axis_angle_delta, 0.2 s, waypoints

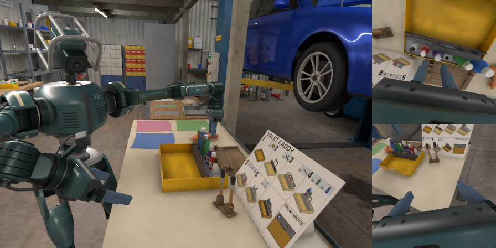R 610 -187 273, 14 80 -58, 99 -16 1, 110. L 495 418 220, 0 -1 -100, -75 66 -1, 34. Base. Camera 1026 -439 588, -60 74 -31, 77 64 4

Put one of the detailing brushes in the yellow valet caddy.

right position: 0.2 -0.2 -0.2; rotation: 0.61 0.79 -0.08 0.2
left position: 0.2 -0.2 0.0; rotation: 0.26 0.96 -0.06 0.2
base: 2.1 -1.8 0.0
